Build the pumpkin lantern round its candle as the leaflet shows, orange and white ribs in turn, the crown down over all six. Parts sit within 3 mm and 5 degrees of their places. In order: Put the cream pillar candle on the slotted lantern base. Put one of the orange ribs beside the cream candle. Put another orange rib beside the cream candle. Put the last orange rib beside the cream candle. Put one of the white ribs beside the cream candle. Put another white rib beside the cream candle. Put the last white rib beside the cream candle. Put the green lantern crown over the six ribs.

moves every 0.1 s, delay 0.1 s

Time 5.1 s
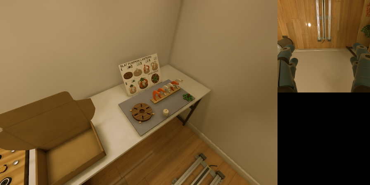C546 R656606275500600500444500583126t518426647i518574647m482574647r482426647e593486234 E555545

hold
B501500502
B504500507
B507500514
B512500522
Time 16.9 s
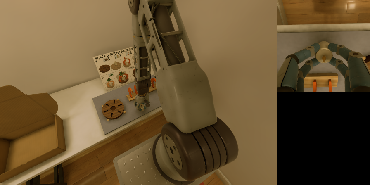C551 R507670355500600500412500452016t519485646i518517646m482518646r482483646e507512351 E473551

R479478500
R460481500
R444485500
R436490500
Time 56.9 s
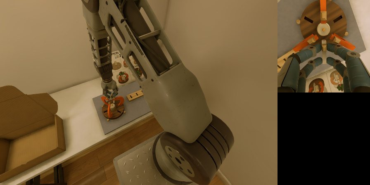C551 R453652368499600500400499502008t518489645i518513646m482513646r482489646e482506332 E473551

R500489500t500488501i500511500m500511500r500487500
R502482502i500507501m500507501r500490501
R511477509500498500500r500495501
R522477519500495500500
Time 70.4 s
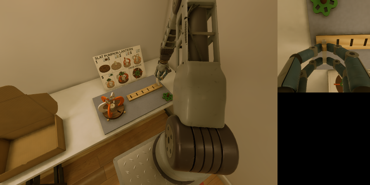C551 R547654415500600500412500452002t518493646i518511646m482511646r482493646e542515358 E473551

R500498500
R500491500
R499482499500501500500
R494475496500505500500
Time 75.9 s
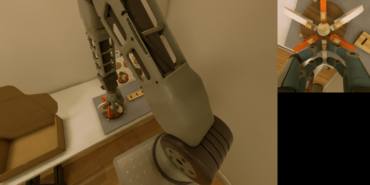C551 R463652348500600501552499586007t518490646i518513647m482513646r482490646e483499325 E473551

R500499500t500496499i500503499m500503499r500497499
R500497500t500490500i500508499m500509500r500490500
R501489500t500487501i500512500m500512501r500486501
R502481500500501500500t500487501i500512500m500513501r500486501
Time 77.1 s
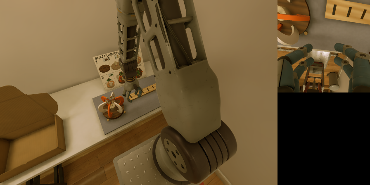C551 R499646360508599487584500554048t518468646i518532646m482532646r482468646e507496337 E473551

R565515523493523495500
R564516523492523496500
R564516523492523497500
R564517523492523498500
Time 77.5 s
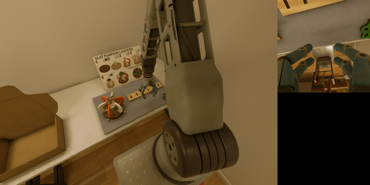C551 R526652369506596474597500523048t518468646i518532646m482532646r482468646e525504350 E473551

R564517523492523498500
R564517523492523499500
R559517521493521500500
R552517519494518500500
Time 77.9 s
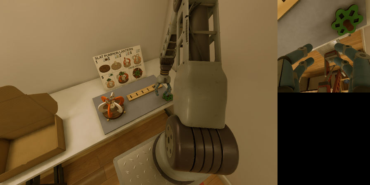C551 R551659378496593462600501491048t518468646i518532646m482532646r482468646e547517358 E473551

R538516514496513500500
R524515509497508500500
R511509503499504500500
R503504501
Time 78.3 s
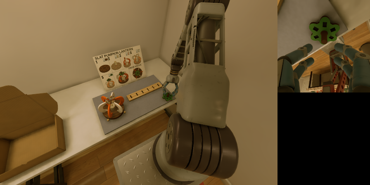C551 R562665382490590458597500477048t518468646i518532646m482532646r482468646e557526361 E473551

hold
hold
R500500500t500501500i500499500m500498500r500501500
R500502500t500505500i500495500m500495500r500505500
R499505500
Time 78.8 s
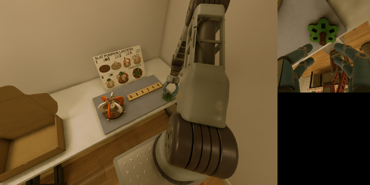C551 R562665382490591459597500477048t518468646i518532646m482532646r482468646e557526361 E473551

R499506500t500505500i500495500m500495500r500505500
R499506500t500505500i500496500m500495500r500505500
R499506499t500505500i500496500m500495500r500505500
R499506499t500505500i500496500m500495500r500505500
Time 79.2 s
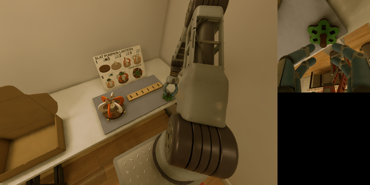C551 R562667382490591459597500477034t518475646i518525646m482525646r482475646e557528362 E473551

R500506500t500505500i500496500m500495500r500505500
R500506500t500505500i500496500m500495500r500504500
R500506500t500504500i500496500m500495500r500505500
R500506500t500504500i500496500m500495500r500504500
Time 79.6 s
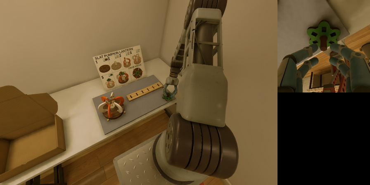C551 R562670382490591459597500477025t518481646i518521646m482520646r482480646e557530363 E473551

R500506500t500504500i500496500m500495500r500504500
R500506500t500504500i500496500m500495500r500505500
Rt500504500i500496500m500495500
Rt500504500i500496500m500496500r500505500
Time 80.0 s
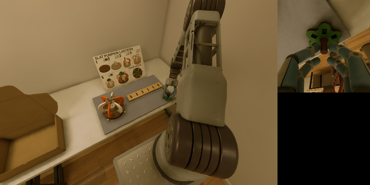C551 R562672382490591459597500477014t518486647i518516646m482514647r482485646e557532364 E473551

Rt500502499i500497499m500497499r500503499
Rt500515492i500478489m500479489r500521489
Rt500527484i500462476m500465476r500535477
Rt500532479i500456468m500463470r500537471
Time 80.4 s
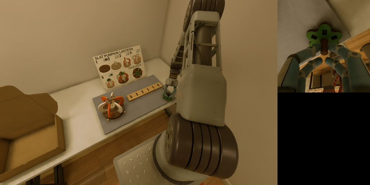C551 R562672382490591459597500477010t518489646i518515646m482505643r482494643e557532364 E473551

Rt500531480m500465472r500535473
Ri500456469m500465473r500535473
hold
hold
R499489500
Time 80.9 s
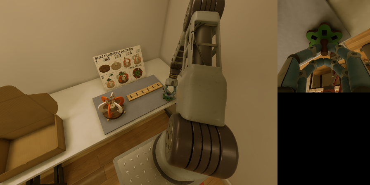C551 R562672382490591459597500477009t518490645i518514645m482504642r482495642e557532364 E473551

R495478499500498500500
R480469495500493500500
R463467490500487500500
R448468486500482500500
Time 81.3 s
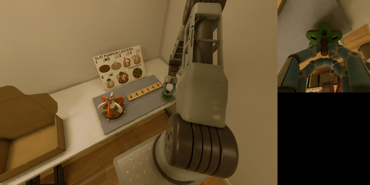C551 R554661380494591459599500487009t518490645i518514645m482504642r482495642e550521360 E473551

R439471483499479500500
R434474482499477500500
R433475482499477500500
R433477482500477500500
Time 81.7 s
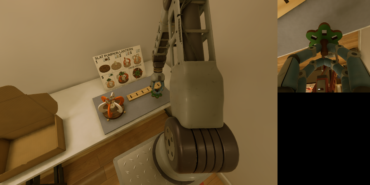C551 R532651374506591458599500514009t518490645i518514645m482504642r482495642e533512356 E473551

R432478481500477500500
R432478481500476500500
R432479482499476501500
R433480482499477501500
